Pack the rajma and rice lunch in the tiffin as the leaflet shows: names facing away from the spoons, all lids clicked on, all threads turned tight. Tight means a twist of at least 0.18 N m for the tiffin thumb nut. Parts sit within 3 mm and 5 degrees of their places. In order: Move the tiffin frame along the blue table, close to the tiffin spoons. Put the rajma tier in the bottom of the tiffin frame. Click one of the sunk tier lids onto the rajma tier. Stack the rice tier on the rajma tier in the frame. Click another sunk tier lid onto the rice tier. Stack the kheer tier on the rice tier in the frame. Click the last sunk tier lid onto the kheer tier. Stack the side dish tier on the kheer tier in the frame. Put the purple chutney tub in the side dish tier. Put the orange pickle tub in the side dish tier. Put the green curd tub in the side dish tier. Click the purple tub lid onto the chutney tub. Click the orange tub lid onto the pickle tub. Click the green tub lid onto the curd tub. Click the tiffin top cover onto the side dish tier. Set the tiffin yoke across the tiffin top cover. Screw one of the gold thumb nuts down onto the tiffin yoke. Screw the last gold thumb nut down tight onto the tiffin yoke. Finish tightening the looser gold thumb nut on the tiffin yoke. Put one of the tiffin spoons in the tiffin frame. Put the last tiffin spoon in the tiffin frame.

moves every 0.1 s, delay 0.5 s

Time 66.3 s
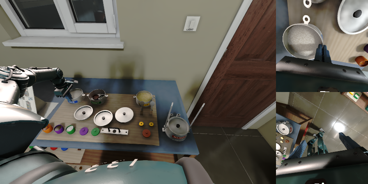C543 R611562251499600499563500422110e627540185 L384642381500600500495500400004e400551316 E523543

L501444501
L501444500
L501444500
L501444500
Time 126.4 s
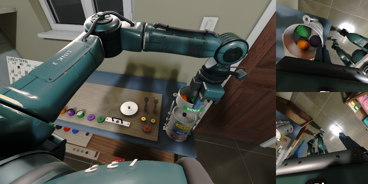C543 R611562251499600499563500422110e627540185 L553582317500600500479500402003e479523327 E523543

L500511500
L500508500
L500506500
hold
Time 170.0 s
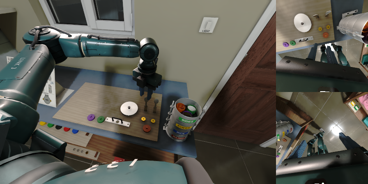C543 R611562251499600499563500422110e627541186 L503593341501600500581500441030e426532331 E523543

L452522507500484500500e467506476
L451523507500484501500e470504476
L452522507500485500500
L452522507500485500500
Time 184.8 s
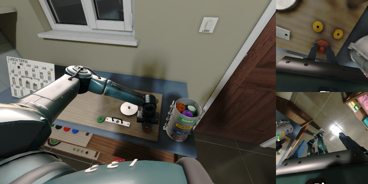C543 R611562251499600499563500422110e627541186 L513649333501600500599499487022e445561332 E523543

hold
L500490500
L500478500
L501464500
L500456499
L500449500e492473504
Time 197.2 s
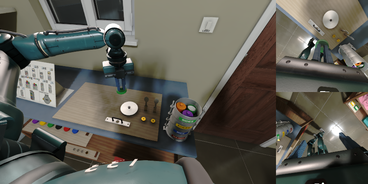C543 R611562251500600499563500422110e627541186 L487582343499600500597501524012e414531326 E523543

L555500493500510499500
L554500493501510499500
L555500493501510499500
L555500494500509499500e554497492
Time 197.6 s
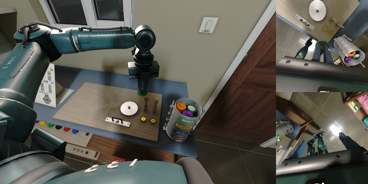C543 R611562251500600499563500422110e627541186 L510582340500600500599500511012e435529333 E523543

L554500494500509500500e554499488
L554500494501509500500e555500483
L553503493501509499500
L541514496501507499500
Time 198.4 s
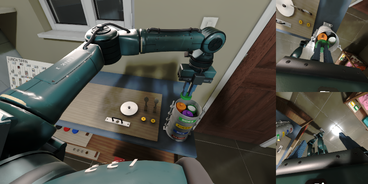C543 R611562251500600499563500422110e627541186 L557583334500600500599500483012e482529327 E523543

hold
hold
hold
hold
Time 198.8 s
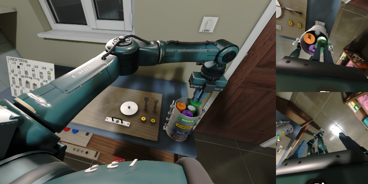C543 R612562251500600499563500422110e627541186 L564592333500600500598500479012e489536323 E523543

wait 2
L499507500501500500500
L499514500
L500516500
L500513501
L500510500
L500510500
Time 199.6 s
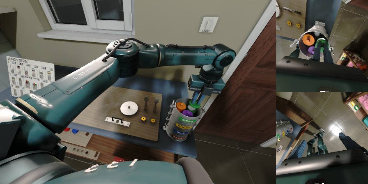C543 R612562251499600499563500422110e627541186 L564594333501600500598499479012e489537324 E523543

L500510500
L500510500
hold
L500509500
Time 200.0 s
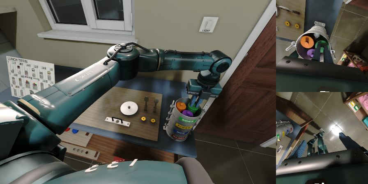C543 R611562251499600499563500422110e627541186 L564600333501600500598500479012e489540324 E523543

hold
hold
L500505500
L500502500500500501512e501495500
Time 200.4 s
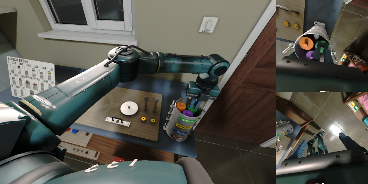C543 R612562251500600499563500422110e628541186 L564602334501600501598499479012e489541324 E523543

L500501500e501495500
Le500499500
hold
L500499500
L500491499
L499480500500500500511
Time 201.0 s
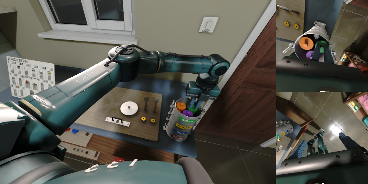C543 R612562251499600499563500422110e627541186 L564602333500600501598500479023e489540323 E523543

L495468502
L489463505500498500500
L475473512500495500500
L461487518499493500500e461489517
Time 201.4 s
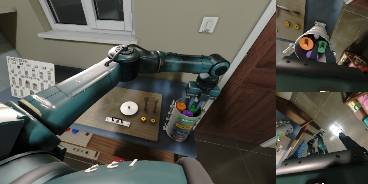C543 R611562251499600499563500422110e627541186 L564600333500600501598500479024e489539323 E523543

L453496522499492500500
L452499522500492500500
L453500522500492500500
L452501522500492500500
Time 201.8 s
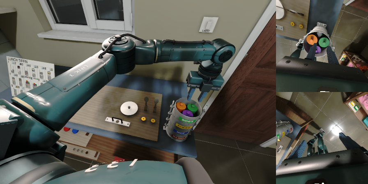C543 R611562251499600499563500422110e627541186 L559588336500600501598500482035e484533326 E523543

L452504522499491501500
L453507522499491501500e459501503
L455513521500491500500e461502501
L457519520500491500500
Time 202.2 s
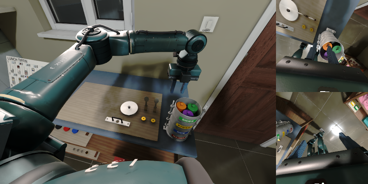C543 R612561251499600499563500422110e627540186 L539586345501600501600499494035e464531333 E523543

L460527518500491500500
L463532518500491501500
L467537516500492501500
L470540515500492500500
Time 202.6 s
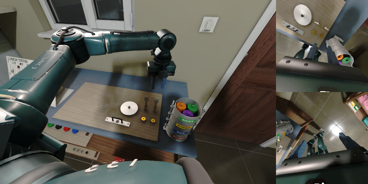C543 R612562251499600499563500422110e627541186 L519590354501600501600499507035e445533334 E523543

L471541514500492500500
L471541513500492500500e486514496
L473543512501492500500
L476544511501493500500
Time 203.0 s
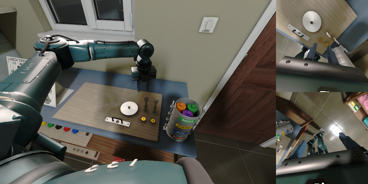C543 R612562251499600499563500422110e627541186 L505601361500600500598500519035e436537334 E523543

L481543509500495500500
L487539506500496500500
L494530503
L498521502
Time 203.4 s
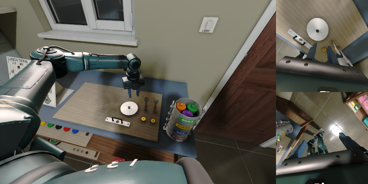C543 R612562251500600499563500422110e627541186 L491621367500600500595500531035e427546332 E523543

L500511501
hold
hold
hold
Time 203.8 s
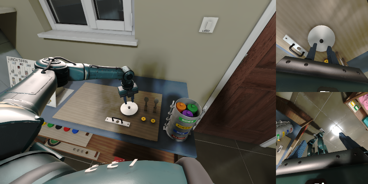C543 R612562251499600499563500422110e627541186 L485637370500600500593500537035e427554330 E523543

hold
hold
hold
L499506499
L499512499
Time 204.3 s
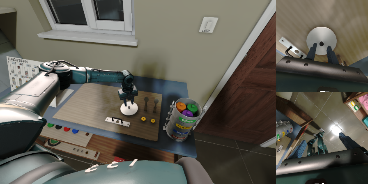C543 R612562251499600499563500422110e627541186 L485640370500600501593500537035e428556330 E523543

L500515498e504504500
L500514499
L500512500
L500510500
L500506500
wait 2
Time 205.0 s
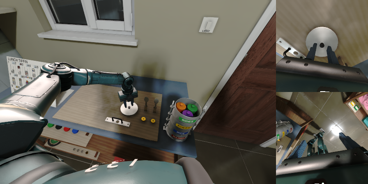C543 R612562251499600499563500422110e627541186 L485644370500600500593500537035e429557330 E523543

L500500500500500500466
hold
hold
hold
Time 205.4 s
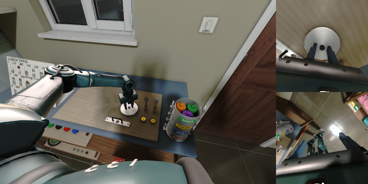C543 R612562251499600499563500422110e627541186 L485648370500600500593500537035e430559330 E523543

hold
hold
hold
hold
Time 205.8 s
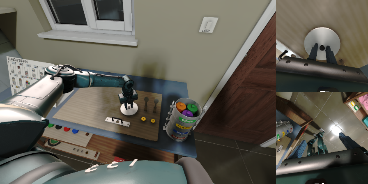C543 R612562251499600499563500422110e627541186 L485648370500600500593500537018e430559330 E523543

L500489500
L500476500
L501461500
L500453500e488476501
L500447500e489473501
L500445500
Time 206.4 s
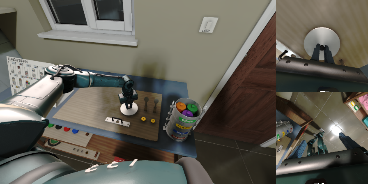C543 R611562251499600499563500422110e627541186 L485647370500600500593500537016e429558330 E523543

L500444499
L500443500
L500443500
L502444499e498477499
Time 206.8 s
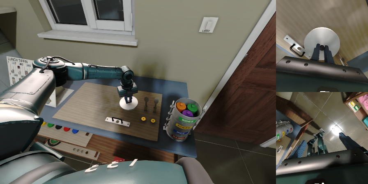C543 R611562251499600499563500422110e627541186 L485627370500600501593499537016e424549330 E523543

L506446497499501500500e503475500
L513450493499503500500
L527465485500506500500
L541480478500509500500
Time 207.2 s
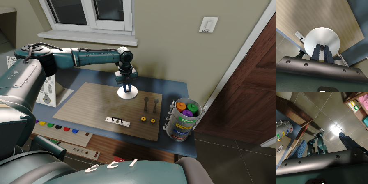C543 R612562251499600499563500422110e627541186 L485603370500600501593499537016e421540330 E523543

L548493474500511500500
L550498474500512500500e535494507
L550500474500512500500
L550500474500512500500
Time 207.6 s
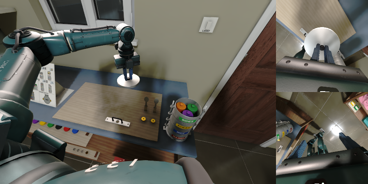C543 R612562251500600499563500422110e627541186 L491583366501600500595499533016e424531330 E523543

L550500473500512500500
L549500473500512499500
L549500473500511499500e544498497
L550500473500511500500e546496493
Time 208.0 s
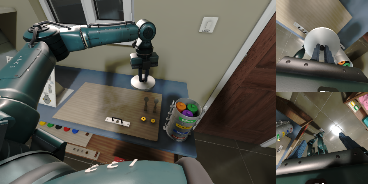C543 R612562251500600499563500422110e627541186 L511581355500600500599500516016e439529333 E523543

L550500473500512500500
L548501475500512500500
L541510478500510499500
L532519483500507499500
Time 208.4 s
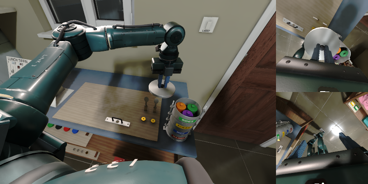C543 R612562251500600499563500422110e627541186 L532582344500600500600500499016e457529334 E523543

L517523491500504499500
L506520497
L500512500
hold
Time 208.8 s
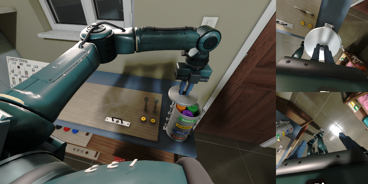C543 R611562251500600499563500422110e627541186 L552583333500600500598500482016e477530329 E523543

hold
L500500500
hold
hold
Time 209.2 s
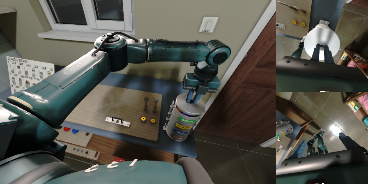C543 R612562251500600499563500422110e627541186 L557591331500600500598500479016e481534328 E523543

hold
L500504500
L500507500
L500509500
L500509501e501501500
L500509501
L500508500
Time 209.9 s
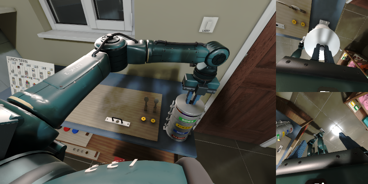C543 R612562251499600499563500422110e627541186 L557592331501600500598499479016e481535328 E523543

L500508500
L500508501
L500511501
L500513501500500501500
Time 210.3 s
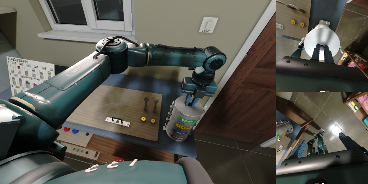C543 R612563251499600499563500422110e627541186 L557596331501600500598499479016e481537328 E523543

L500513501
hold
hold
L499507501
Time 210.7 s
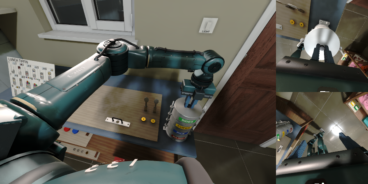C543 R612563251500600499563500422110e628541186 L557598331501600500598499479016e482538328 E523543

L499502501500500500512
hold
hold
L499501500
L499500500
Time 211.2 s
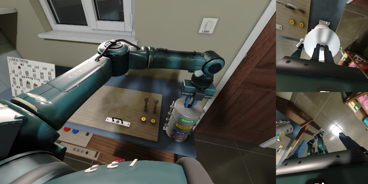C543 R612563251500600499563500422110e628541186 L557598331500600500598500479016e482538328 E523543

L499491500
L497479500500500500540
L489469502500500500540
L477468503500500500540e477482508
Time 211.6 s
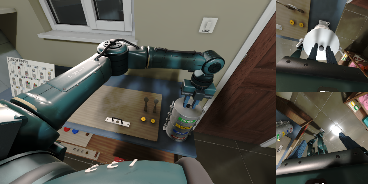C543 R612563251499600499563500422110e627541186 L557598331501600501598500479027e482538328 E523543

L462479506500500500540e461486512
L451492507499500500534e453492513
L446499508
L444501508500501501500
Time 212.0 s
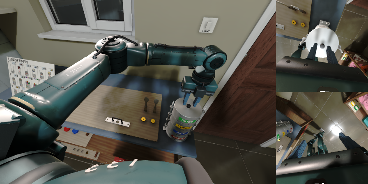C543 R611563251499600499563500422110e627541186 L555590331500600501598500479041e479534328 E523543

L444501508500501501500
L445500508
L445500508e447501496
L445501508e446499491
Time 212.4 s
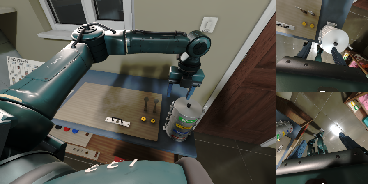C543 R612562251499600499563500422110e627541186 L536584334501600500598499479077e460529333 E523543

L445501508500501500500
L445500507
L445499508
L445502508
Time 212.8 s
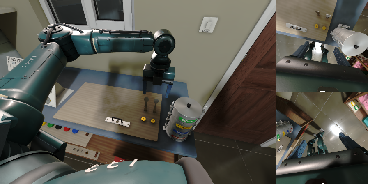C543 R612562251499600499563500422110e627541186 L513585337500600501598500478084e437531333 E523543

L447509508499501501500
L451518507
L464532505e473511481
L478545503e486510489
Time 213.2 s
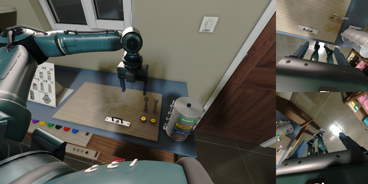C543 R611562251499600499563500422110e627541186 L493584340501600501597499477084e420531329 E523543

L490553502501500501500
L497555501
L499555500
L500554501
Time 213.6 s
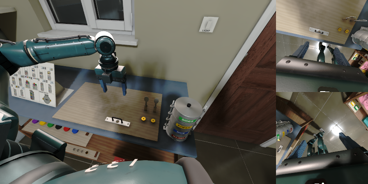C543 R612562251499600499563500422110e627541186 L470592344501600500597499476084e399537317 E523543

L500551501
L500546500
L500535500e508509505
L500523500
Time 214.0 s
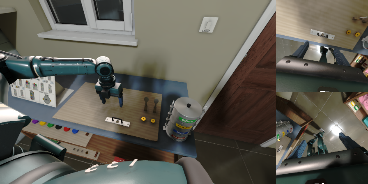C543 R611562251499600499563500422110e627541186 L467615344500600500597500476084e399543317 E523543

L500511501
hold
L500500500
hold
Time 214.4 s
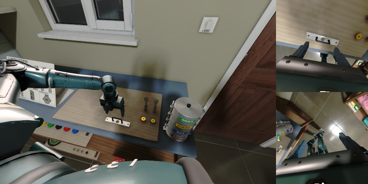C543 R612562251499600499563500422110e627541186 L467633344500600500597500476084e402548318 E523543

hold
hold
hold
L502508500500501500500
L503516500500502500500
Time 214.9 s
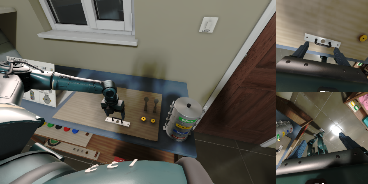C543 R612562251499600499563500422110e627541186 L467637344500600501597500476084e403550319 E523543

L503520499499502500500
L501519500
L501517499
L500514500
L500509500
hold
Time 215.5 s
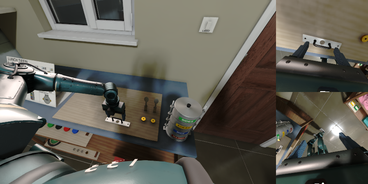C543 R611562251499600499563500422110e627541186 L468642344500600500597500475084e406552321 E523543

hold
L500500500500501500460
L500500500500500500460
L500500500500500500460
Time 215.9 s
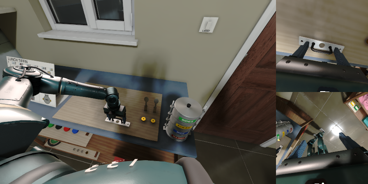C543 R612562251499600499563500422110e627541186 L468648344500600500597500474084e408555321 E523543

L500500499500500500460
L500500499500500500490
L500500500500500500490
L500500500500500500490
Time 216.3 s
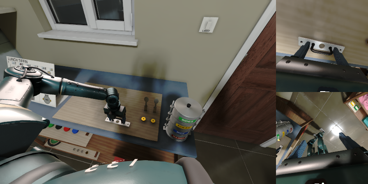C543 R612562251499600499563500422110e627541186 L468648344500600500597500474070e408555321 E523543

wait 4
L500489500
L500478500
L503465500
L506457499
L514453499e499483502
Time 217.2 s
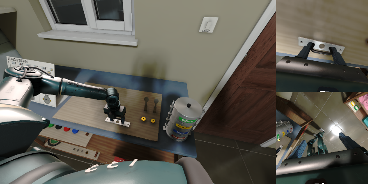C543 R612562251499600499563500422110e627541186 L469648344500600500597500474067e408555321 E523543

L521453498e507482507
L529456496
L533458495500499500500
L534459495
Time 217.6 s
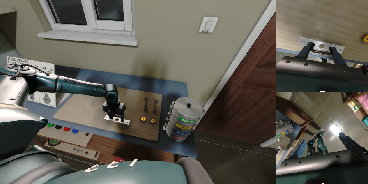C543 R612562251499600499563500422110e627541186 L469638344500600500597500474067e404550320 E523543

L534459495500499500500
L535459494
L535459495e528480512
L534460495500499500500
